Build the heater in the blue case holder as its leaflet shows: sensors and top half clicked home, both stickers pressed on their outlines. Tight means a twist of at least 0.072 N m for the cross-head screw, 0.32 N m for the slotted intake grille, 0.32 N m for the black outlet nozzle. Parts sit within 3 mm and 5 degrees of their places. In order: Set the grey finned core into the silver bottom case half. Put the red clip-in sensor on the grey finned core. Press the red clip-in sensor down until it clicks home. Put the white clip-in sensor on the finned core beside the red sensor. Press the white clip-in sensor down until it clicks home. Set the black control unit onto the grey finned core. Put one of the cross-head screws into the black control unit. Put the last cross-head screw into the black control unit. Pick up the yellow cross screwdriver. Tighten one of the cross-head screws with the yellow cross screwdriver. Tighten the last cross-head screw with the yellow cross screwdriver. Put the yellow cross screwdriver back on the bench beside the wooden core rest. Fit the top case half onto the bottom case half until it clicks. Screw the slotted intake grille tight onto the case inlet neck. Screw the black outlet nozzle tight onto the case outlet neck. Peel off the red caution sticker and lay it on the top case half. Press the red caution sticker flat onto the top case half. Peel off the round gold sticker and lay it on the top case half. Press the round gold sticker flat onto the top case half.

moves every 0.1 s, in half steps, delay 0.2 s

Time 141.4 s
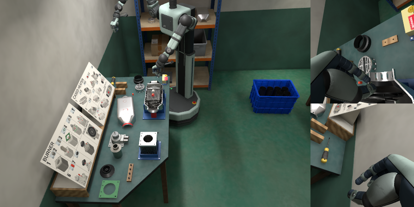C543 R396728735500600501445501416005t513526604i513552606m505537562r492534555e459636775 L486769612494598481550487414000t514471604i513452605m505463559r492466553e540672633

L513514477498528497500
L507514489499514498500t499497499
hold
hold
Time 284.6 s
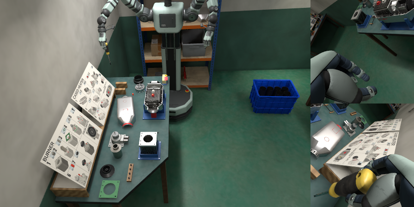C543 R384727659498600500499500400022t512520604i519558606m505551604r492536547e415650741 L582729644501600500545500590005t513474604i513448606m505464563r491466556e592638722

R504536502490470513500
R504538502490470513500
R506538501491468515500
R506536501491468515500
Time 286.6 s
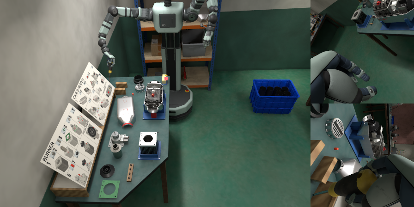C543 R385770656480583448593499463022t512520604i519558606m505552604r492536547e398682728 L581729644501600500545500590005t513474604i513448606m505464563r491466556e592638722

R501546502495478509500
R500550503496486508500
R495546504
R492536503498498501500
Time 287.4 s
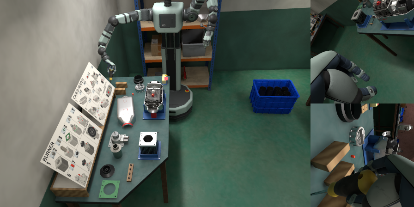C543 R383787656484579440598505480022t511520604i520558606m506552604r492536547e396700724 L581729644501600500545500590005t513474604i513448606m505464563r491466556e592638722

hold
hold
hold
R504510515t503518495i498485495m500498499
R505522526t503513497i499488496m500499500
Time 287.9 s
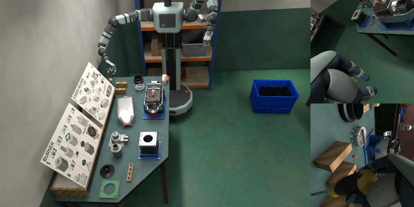C543 R383787656484579440598505480022t512520604i520558606m506552604r492536547e396701724 L581729644501600500545500590005t513474604i513448606m505464563r491466556e592638722

R506532536t502510498i499490497m500501500
R507540538t502508499i499491498m500502501
R507546538t501506499i498492498
R506546536t501506499i498493498m500503501
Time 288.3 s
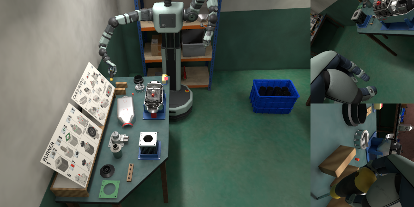C543 R384793662484579440598505480023t512519604i521558605m505552604r492536547e396704726 L582729644501600500545500590005t513474604i513448606m505464563r491466556e592638722

R505548532t501505499r500499501e496536514
R505550529i499494498r500499502
R503550526t501504499i500494499
R503550523m500500501r500499502
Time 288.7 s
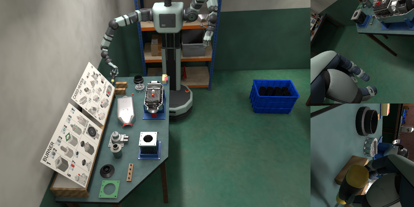C543 R385804669484578440598505480025t513518605i520558605m505554604r492536547e395711728 L581729644501600500545500590005t513474604i513448606m505464563r491466556e592638722

R504546518
R503538513t500504500i499495499m500499500r500500502
R502526509
R502516506r500500501
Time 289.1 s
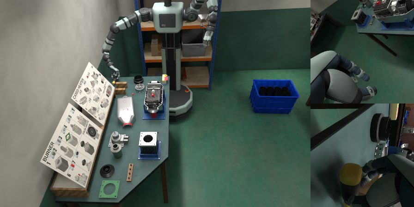C543 R385814673484579440598505480026t513518604i521558606m505555605r492535550e396722730 L581729644501600500545500590005t513474604i513448606m505464563r491466556e592638722

R502508503
Ri500498500
Rt503506499
hold
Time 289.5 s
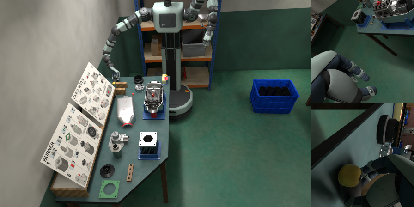C543 R385817674484578440598505480027t511516605i520556605m505555605r492535551e397725731 L582729644501600500545500590005t513474604i513448606m505464563r491466556e592638721

R501498502500500500500
R501498502
hold
hold
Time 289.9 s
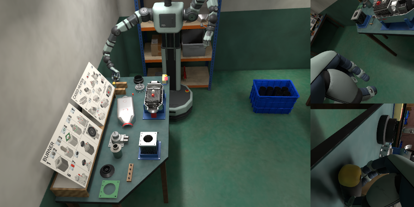C543 R385817674484578440598505480027t512516605i520557606m505555605r492535551e396725731 L582729644501600500545500590005t513474604i513448606m505464563r491466556e592638721

R501498502
hold
hold
hold
R501498502
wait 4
Rt501503500i500498500m500499500
Rt500501500i500499500m500499500
Rt500499500i500501500m500501500
hold
Rt500499500i500501500m500502500
Rt500499500i500502500m500502500
Rt500495500i500505500m500505500
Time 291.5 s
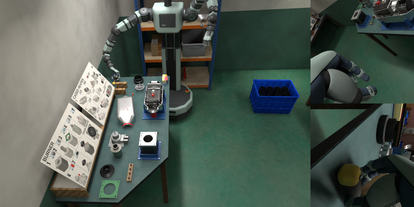C543 R385817674484578440598505480030t512515605i520558606m505557605r492535551e396725731 L581729644501600500545500590005t513474604i513448606m505464563r491466556e592638722

Rt501493500i500510499m500510500r500499502
Rt501491500i500511499m500512500r500499503
Rt501492500i500510500m500511500r500499503
Rt500496500i500505500r500500502
Rt500499500r500500502
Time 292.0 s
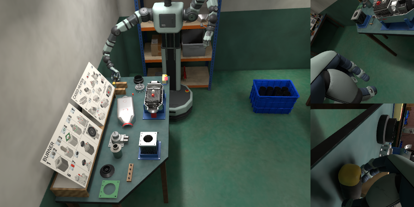C543 R385817674484578440598505480049t513507605i520569605m505568605r492534553e396725731 L581729644501600500545500590005t513474604i513448606m505464563r491466556e592638722

Rt500501500
hold
Rt500501500
hold
R504494502
R504488502
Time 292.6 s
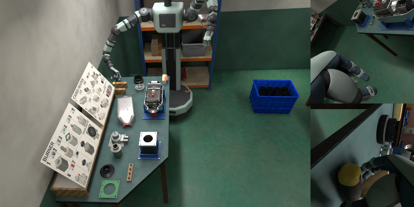C543 R385817674484578440598505480054t513505605i520572605m505573605r492534556e396725731 L581729644501600500545500590005t513474604i513448606m505464563r491466556e592638722

R508474504
R518454506
R527436509502502499500
R537424514505506496500
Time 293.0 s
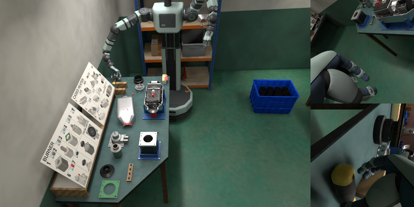C543 R387812674484578440598505480054t513505605i520572605m505573605r492534556e395716729 L581729644501600500545500590005t513474604i513448606m505464563r491466556e592638722

R542418518505512493500
R543420519508520491500
R545422521510526487500
R545424521510528487500
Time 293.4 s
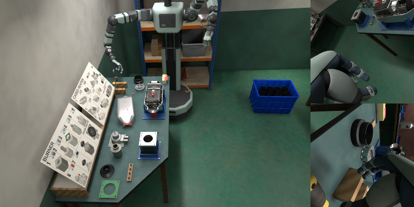C543 R395795677482581445596502471054t513505605i520572605m505573605r492534556e395694729 L582729644501600500544500590005t513474604i513448606m505464563r491466556e592638722

R543424519510528487500
R542426521510528487500
R542426521510530487500
R542426521512530486500
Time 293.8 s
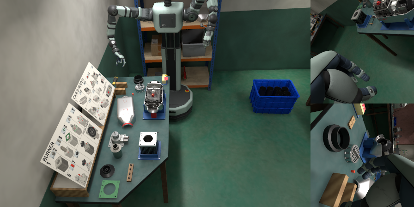C543 R403779682479587456587496451054t513505605i520572605m505573605r492534556e400674730 L581729644501600500545500590005t513474604i513448606m505464563r491466556e591638722

R539430520510526487500
R534440517508522488500
R524458511505516491500
R511480507502508496500
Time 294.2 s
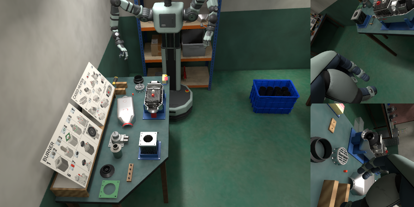C543 R411765686479592467575493434054t513505605i520572605m505573605r492534556e410658733 L582729644501600500545500590005t513474604i513448606m505464563r491466556e591638721

hold
hold
hold
hold
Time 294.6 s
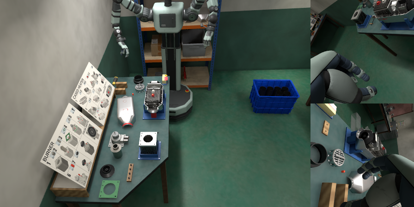C543 R413762687480593468572492431054t513505605i520572605m505573605r492534556e412656734 L582729644501600500545500590005t513474604i513448606m505464563r491466556e592638721

hold
B501503497
B502510490
B504518481
B507526474
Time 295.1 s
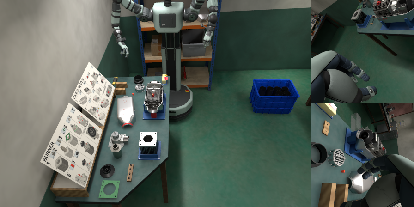C543 R413763687480593468572492431054t513505605i520572605m505573605r492534556e413656735 L581729644501600500545500589005t513474604i513448606m505464563r491466556e593638720

B509533467
B510539460
B512545453
B514551448
